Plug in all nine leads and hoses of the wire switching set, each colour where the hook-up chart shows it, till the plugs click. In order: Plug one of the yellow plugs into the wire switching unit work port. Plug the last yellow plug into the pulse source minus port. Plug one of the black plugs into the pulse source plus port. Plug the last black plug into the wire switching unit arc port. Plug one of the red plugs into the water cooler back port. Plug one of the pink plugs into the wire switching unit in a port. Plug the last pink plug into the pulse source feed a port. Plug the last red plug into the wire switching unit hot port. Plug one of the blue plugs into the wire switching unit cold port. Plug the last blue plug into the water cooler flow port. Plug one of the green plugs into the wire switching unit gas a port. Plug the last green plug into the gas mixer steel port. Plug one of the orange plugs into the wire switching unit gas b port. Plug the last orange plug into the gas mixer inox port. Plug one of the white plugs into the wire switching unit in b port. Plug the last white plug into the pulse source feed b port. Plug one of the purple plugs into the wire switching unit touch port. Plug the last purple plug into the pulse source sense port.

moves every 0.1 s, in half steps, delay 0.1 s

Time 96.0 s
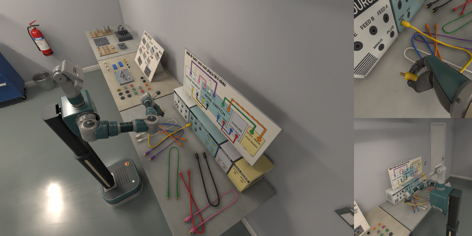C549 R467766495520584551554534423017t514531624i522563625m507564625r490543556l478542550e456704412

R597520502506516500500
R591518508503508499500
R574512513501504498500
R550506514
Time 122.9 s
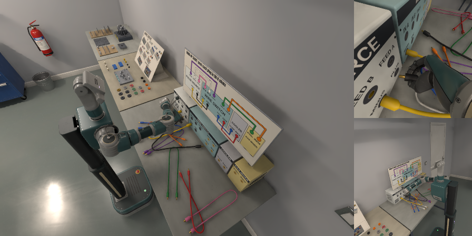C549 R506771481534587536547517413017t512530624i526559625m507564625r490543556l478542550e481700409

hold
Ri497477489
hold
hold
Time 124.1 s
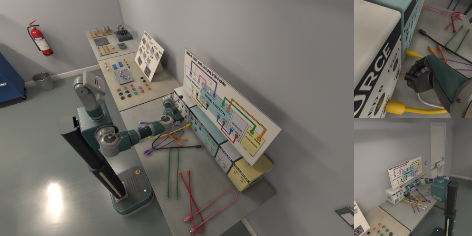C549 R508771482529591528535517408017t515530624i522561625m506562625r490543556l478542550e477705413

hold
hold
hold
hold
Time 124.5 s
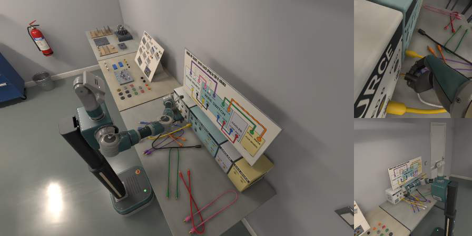C549 R508771481529592527534517408017t515530624i522561625m506562625r490543556l478542550e477706413

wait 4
R497500501
R500500504
R502500507
R504498506t506540481m500483492
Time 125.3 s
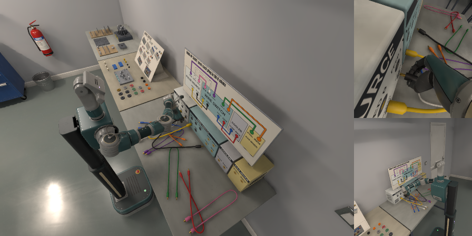C549 R509771482529592527534517408017t515530624i522561625m506562625r490543556l478542550e476706414

R507498505500498500500
R510498502501494498500
R510498502501492498500
R511500500500492500500
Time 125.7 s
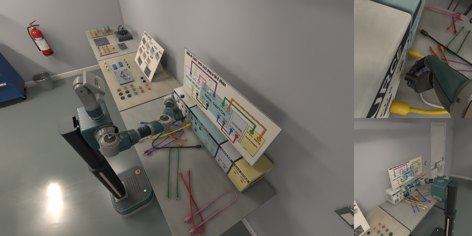C549 R511771483529592528537517409017t514530624i522561625m507562625r490543556l478542550e476705415

R508500501500494500500
R506500502
hold
hold
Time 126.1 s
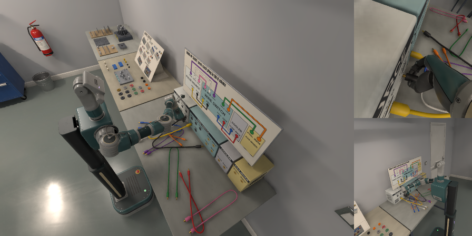C549 R512771483527592529540517410017t513530624i522560625m507562625r490543556l478542550e477705414

Rt510540481m498483492
R502500501500500500500
R506500502500498500500
R509500503
R512500502
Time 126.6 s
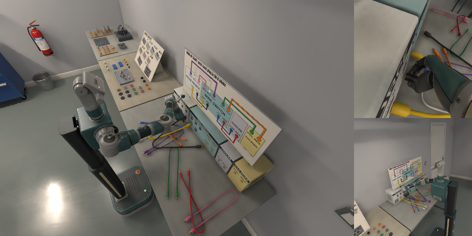C549 R512771483527592529541517410017t513530624i522561625m505562625r490543556l478542550e477705414

R516500504
R517500506501500498500
R521500508
R521500508
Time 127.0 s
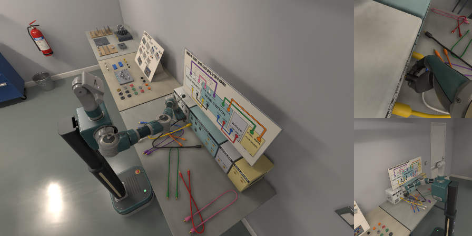C549 R513771484527592529542517411017t512530624i522560625m505562625r490543556l478542550e476705415

Rt508540481i499480492m500482491
hold
hold
hold
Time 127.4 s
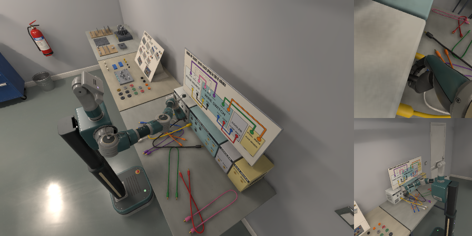C549 R514771484527592529542517411016t511530624i524560625m505562625r490543556l478542550e475705416

R504500501t505526491i497488496m500489495
R496498499t501505499i499498499m500498499
R496498499t500499500i500501500m500501500
R496498499t500499500i500501500m500501500
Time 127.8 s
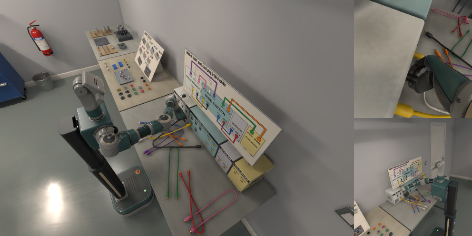C549 R514771484527592530541517411019t511528624i524561625m505563625r490543556l478542550e476705415

Rt500499500i500502500m500502500
R494496498t500498500i500502500m500502500
R488482493t502494500i500507500m500507500r500498502l500499502
R480466484t503497500i500504500m500504500r500498504l500498504
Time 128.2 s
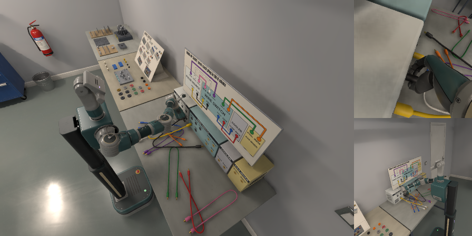C549 R514770484527591530542517411024t510526624i524564625m505566625r490543556l478542551e476704415

R476450461500502500500t503495500i500508500m501508500r500499503l501497504
R476442438498504499500t502496500i500506500m501505500r500499506l500500504
R488448412499508497500t502497500m501503500l501500503
R501462394499512497500r500499504l500500503e547468413
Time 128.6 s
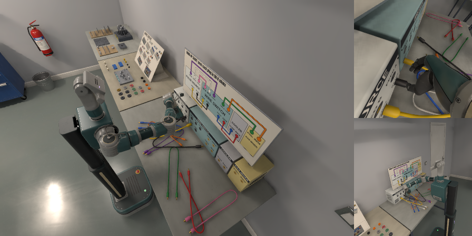C549 R509760475529591529540516410038t514520624i524573625m506574625r490541562l478540556e483700406

R517476385497514497500t501500500r500500502e542446415
R529484387497514497500r500500502l500500502e533430423
R539492389497514497500e526448418
R547496392497514497500l501500501
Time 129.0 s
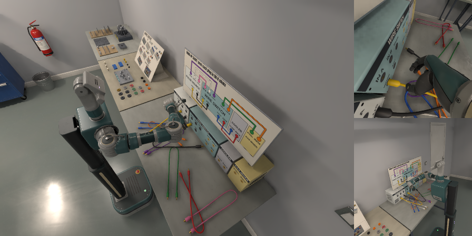C549 R514755451534591526532514406039t515520624i524573625m507574625r490540565l478540558e492689388

R552502394494514498500
R557506398495514496500
R565516407497514497500
R569530419495516496500
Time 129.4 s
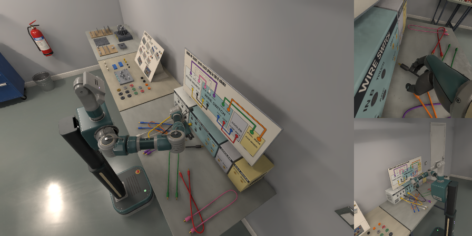C549 R526756428538590520523511403039t515520624i524573625m507574625r490540566l479540559e495685369

R563550446495514496500
R550564474498512495500
R528558493
R510542502
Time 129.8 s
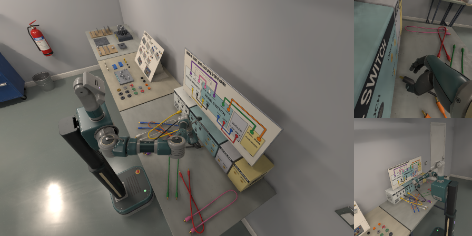C549 R539767418542590514513509401039t515520624i524574625m507574625r490540566l479540559e495690364

R499522502
R496510500
hold
R497498501
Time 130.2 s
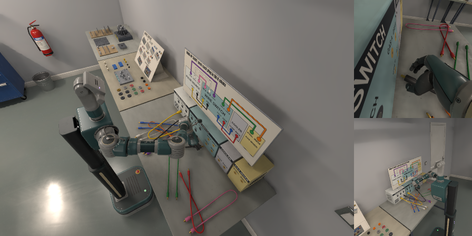C549 R540772418542589514514509401039t515520624i524574625m507574625r490540566l479540559e495694366

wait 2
R497512501500498500500t500503500i500497500m500497500
R497524501500494500500t500504500i499498500m500498500
R498532499t501513498i499494499m500494499r500500498l500500499
R497530501t500502500i500499500m500499500r500500501l500499500
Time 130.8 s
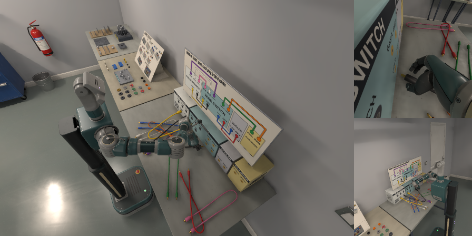C549 R540774418542590515515509402035t515522624i524572625m507572625r490540566l479540559e495695366

R497526501t500498500r500500501
R497522501l500500501
R496514500
hold
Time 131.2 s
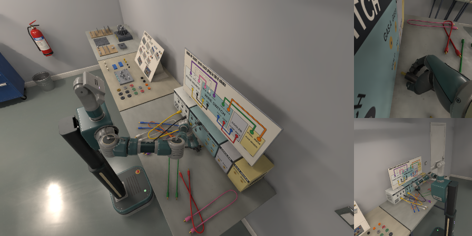C549 R540779418542589515516509402031t515524624i524570625m507569624r490540566l479539559e495698367

hold
R495508502m499504503
R495506502t500502500i500497500m499502503
Rt500504500i500495500m499499502
R495506502i500495500m499498502
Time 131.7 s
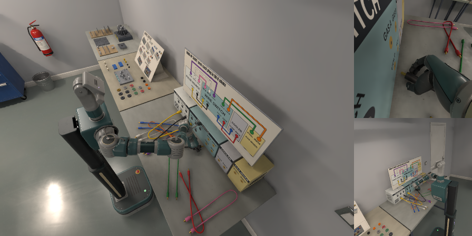C549 R540779418542589514516508402030t515524624i524569625m507569624r490540566l478539560e495698368

Rt500504500i500495500m500497501
Rt500503500i500495500
Rt500500501i500497500m500497501
Rt500498500i500500499m499497501
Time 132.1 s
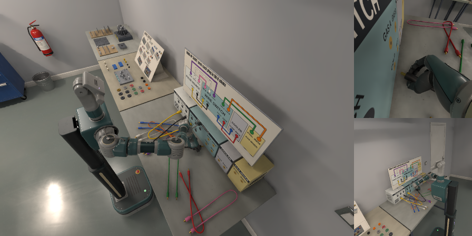C549 R540779417542589514516508402023t515527624i524564626m507566624r490540566l478539560e495698367

Ri500501500m499497501
Rm499497501
Rm500497501
Rm500497501
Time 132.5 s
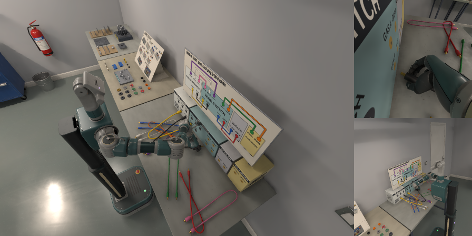C549 R540779418542589514516508402023t515525624i524565626m506562624r490540566l478539560e495698367

Rt501508499i499495499m500499500r500500499
Rt502524493i498487496m499493497r500500497l501500498
Rt504537485i497481493m499486493
Rt504539482i497480492m499483492r500500497l501500497
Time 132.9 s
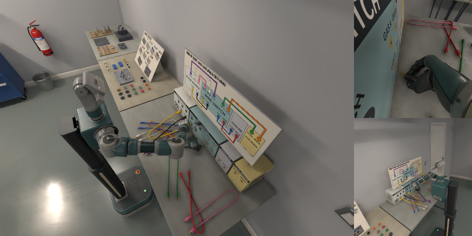C549 R540779418542589515516509402018t515528624i524562625m507561624r490540564l479539558e495698367

Ri497479491m498482491r500500497
Rr500500497l501500498
R496502500r500500497l500500498
R496500500i496480492m502483493r500500497l500500498
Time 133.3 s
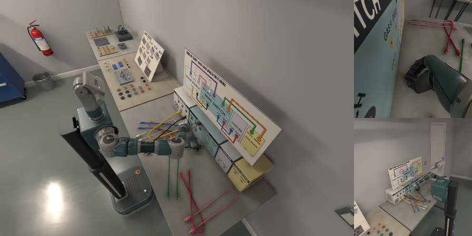C549 R540779418542589515516509402017t515529624i525561625m503560623r490540561l479539556e495698367

hold
Rt505539481r500501497l500501498
R496498500t504533486i496485494m497485493l500501498
Rt503530488i496486495m496487494l500501498
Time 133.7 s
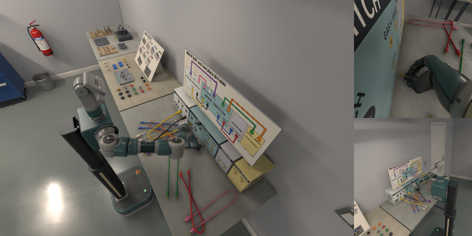C549 R540779418542590515516509402017t515529624i526560625m509561624r490540558l479540553e495698367

R497496501t503528489i496487495r499501499
R495482502t504530488i496485494l500501499
R489464502t503529489i497485495r500501499
R473444503499498497500t503528490i497485495r500502499l500501499
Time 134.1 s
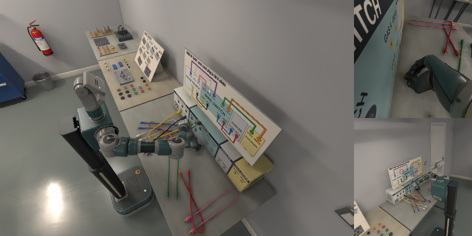C549 R540777418542590515516509402017t515529624i524562625m505561624r490541557l478541551e495697367

R456434503499496497500
R436438512497490497500
R425452523496486494500t503532487i498483493m500486494
R426470543496480492500t504536484i498481492m500484492
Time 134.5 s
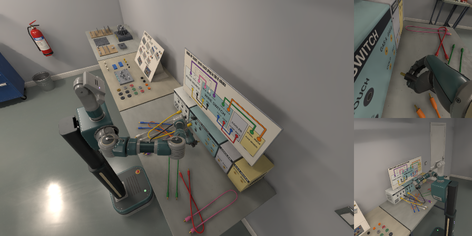C549 R529764420543589516521507403017t515529624i523562626m505560624r490543556l478542551e495691363

R435486559496476492500t504539481i497479491m500482491
R456506573495474490500i496480491
R479524580495474490500
R507538573496478492500
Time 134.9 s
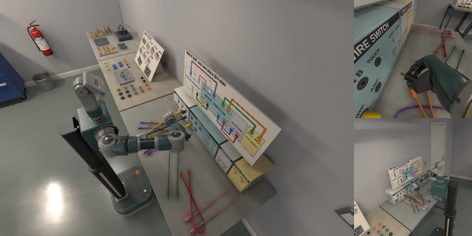C549 R518763433546586521538503408017t515529624i524561625m503560624r490543556l478542551e495690372

R524542560498484495500
R530532541500490496500
R525516524501496498500
R515506510
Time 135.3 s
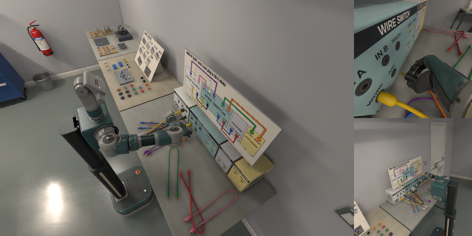C549 R524771445547585525547499412017t515529624i524561625m502560624r490543556l478542551e493694383

R505500504
R499500502t503536484i497481492m503483491
Rt502529488i497484494m503486493
Rt502533486i497482493m502484493
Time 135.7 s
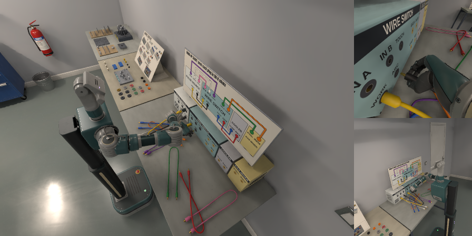C549 R525771446547585525547500412017t515529624i524561625m506560624r490543556l478542551e493695384

R498498499t503537483i496481492m499483492
Rt503539481i497480491m498483491
hold
Rm499482490
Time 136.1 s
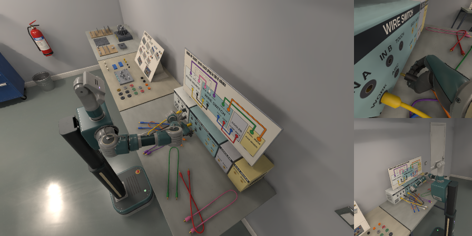C549 R525771446547585525547500412017t514529624i524561625m505561625r490543556l478542551e493695384

R501496503497498507500m501481490
R507494503493494512500
R509494503493494514500
R505494504493496512500m505480489
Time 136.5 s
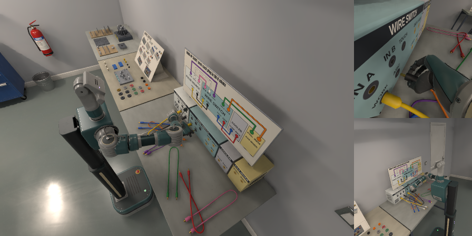C549 R526771446541588523550500413016t513529624i525560625m500560624r490543556l478542551e493694384

R501496503495496509500
R499498502
Rm502481489
hold
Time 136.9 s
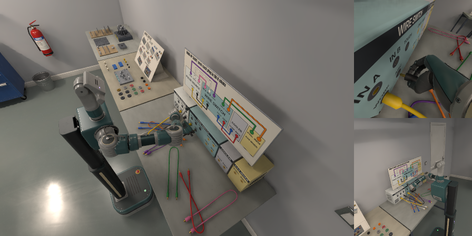C549 R527771446536591522551500414016t513528624i526560625m504560624r490543556l478542551e493693384

Rt505539481m500481490
Rm498483491
hold
Rt507539482i494481492m499481490
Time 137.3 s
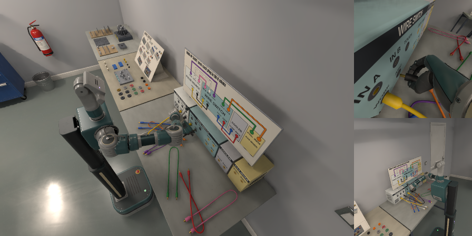C549 R527771446536591522551500414016t512529624i526559624m508562625r490543556l478542551e493693384

hold
Rt509538482m496482491
Ri498482492
hold
